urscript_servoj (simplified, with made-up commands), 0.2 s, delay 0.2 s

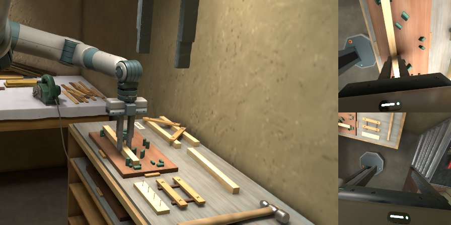R joints 19 118 8 115 -53 103 -154, 341 -498 470, 0 0 -100, 0 -100 0, 128. L joints 74 24 -87 104 74 -90 -14, 551 51 56, 0 0 -100, 100 -8 0, 21. Torso joints 800. Base. Camera -34 -1132 582, 51 81 -29, 85 -51 9
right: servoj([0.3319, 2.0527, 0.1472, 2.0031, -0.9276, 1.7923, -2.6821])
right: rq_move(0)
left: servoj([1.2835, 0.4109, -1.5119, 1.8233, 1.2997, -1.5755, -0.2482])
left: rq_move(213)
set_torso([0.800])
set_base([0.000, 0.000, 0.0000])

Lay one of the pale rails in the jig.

left: servoj([1.3142, 0.4019, -1.4889, 1.8397, 1.3355, -1.6078, -0.2285])
left: rq_move(255)
set_base([0.000, 0.000, 0.0002])
